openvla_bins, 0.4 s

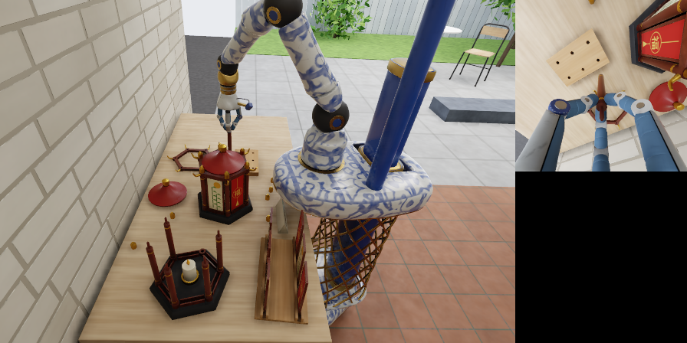R -113 -173 1154, -4 80 61, -86 28 -42, 10, tips 0 -13 146, 13 7 146, -11 6 146. Base. Camera 765, 4 -80 -60

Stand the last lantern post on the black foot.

75 149 78 128 128 128 0 128 128 128 128 128 128 128 128 128 128 128 128
